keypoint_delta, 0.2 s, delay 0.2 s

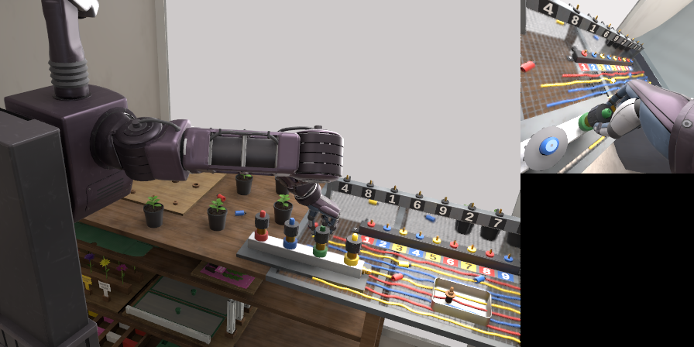R 188 656 990, -1 100 -1, 98 1 18, 18, tips 13 18 104, 12 62 105, 6 37 55, -8 34 49, -18 33 45. Base. Camera 773, 2 45 89, 100 -5 0

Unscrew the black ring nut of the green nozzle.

R499500500526500487477500512t501513497i502484496m500500498r500501499l500500499 B500500500
